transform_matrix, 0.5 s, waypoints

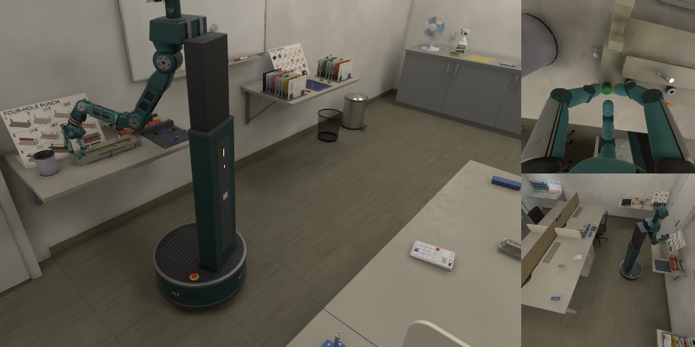R 554 171 65, 0 0 -100, -64 -77 -1, 23, tips 0 -20 152, 17 10 152, -17 10 152. Base. Camera -907 1329 950, 32 -79 -52, -92 -39 2
matrix: 0.768 -0.640 0.004 0.554 -0.640 -0.768 0.004 0.171 0.000 -0.006 -1.000 0.065; gripper: 0.023; thumb: 0.000 -0.020 0.152; index: 0.017 0.010 0.152; middle: -0.017 0.010 0.152
base: 0.000 0.000 0.000

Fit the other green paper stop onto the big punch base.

matrix: 0.617 -0.787 0.002 0.484 -0.787 -0.617 0.003 0.056 -0.001 -0.003 -1.000 0.075; thumb: 0.000 -0.019 0.152; index: 0.016 0.010 0.152
